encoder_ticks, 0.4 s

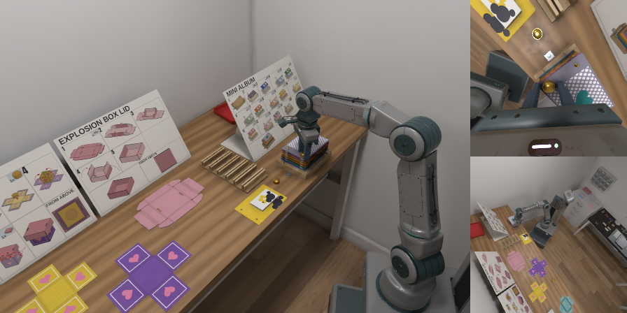R joints 54 15 19 88 -5 78 116, 434 -301 102, 1 0 -100, 49 -87 1, 37. Torso joints 230. Base. Camera 363 725 924, 24 -74 -63, -96 -27 -5
2662,2214,2262,3047,1995,2934,3367,37,230,0,0,2048

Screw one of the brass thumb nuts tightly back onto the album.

2730,2222,2346,3047,1975,2937,2735,37,230,0,0,2048
